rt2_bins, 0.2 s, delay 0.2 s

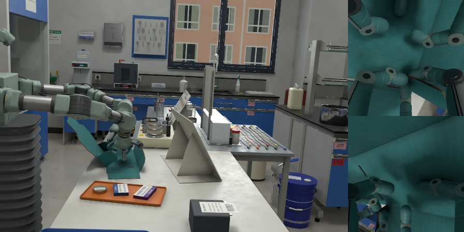R 590 31 868, -7 47 -88, -78 -58 -25, 40, tips 0 -28 132, 23 13 133, -25 14 133. L 556 103 880, -26 -34 -90, -54 -72 43, 3, tips 0 15 136, 5 -3 131, -7 -4 130. Base. Camera 478 -1686 1389, 21 96 -17, 98 -21 5

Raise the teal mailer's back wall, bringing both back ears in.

0 128 128 128 128 128 128 146 128 128 128 128 128 128 128 128 128 128 128 123 128 128 128 246 128 128 128 128 127 129 128 127 129 128 128 128
